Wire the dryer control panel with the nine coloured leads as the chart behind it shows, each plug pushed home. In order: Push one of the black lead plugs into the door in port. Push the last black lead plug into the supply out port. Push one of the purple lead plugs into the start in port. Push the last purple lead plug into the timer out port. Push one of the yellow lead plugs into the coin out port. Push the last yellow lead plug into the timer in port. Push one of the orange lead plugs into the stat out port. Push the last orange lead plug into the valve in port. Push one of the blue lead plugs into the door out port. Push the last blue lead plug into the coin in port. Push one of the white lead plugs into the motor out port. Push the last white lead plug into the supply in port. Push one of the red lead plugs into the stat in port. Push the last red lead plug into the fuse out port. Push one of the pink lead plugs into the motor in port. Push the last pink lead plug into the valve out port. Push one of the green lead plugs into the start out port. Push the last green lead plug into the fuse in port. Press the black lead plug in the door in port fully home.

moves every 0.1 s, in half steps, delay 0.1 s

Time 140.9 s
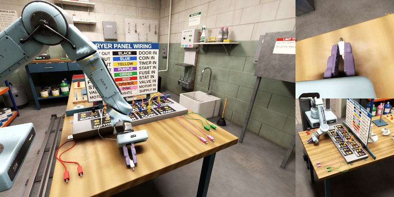C520 R488582335527559424406500466010e435482358

R501484502511502503500
R499472502520500507500
R499462502528500511500
R499466502525500510500
R501484502
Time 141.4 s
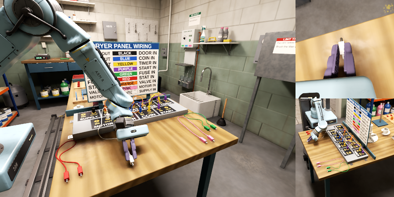C520 R488576336524570433406500466010e431475351

R501498502
hold
hold
R490480511506494500500
R479458524511488503500
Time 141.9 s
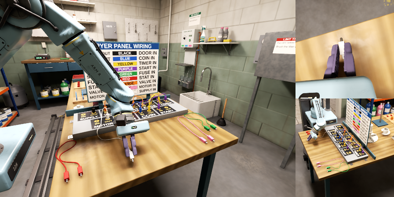C520 R488574336522574437406500466010e429473348

R463452541514484507500
R451460558517480510500
R442466565521480511500e448454483
R440472565524480512500e451460480
R440476565525480516500e456466481
